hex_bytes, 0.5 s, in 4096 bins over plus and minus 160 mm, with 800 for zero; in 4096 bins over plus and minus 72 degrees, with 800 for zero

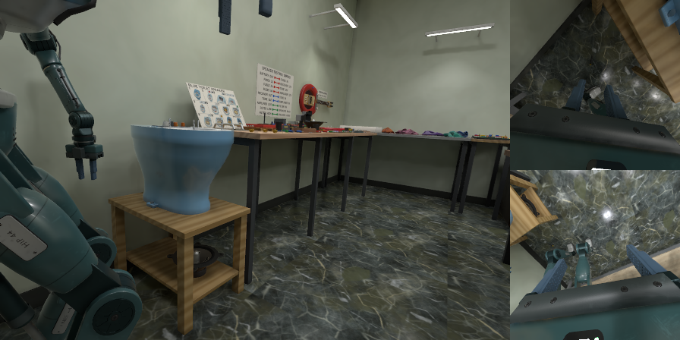R -29 -177 484, -1 100 0, 61 0 -79, 110. L -623 230 951, 0 100 5, 100 0 0, 35. Base. Camera 846, 1 18 98, 100 -5 0

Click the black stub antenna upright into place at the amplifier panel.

8008008008008008000005D77B9DAB8047BA7F1AD7800800800
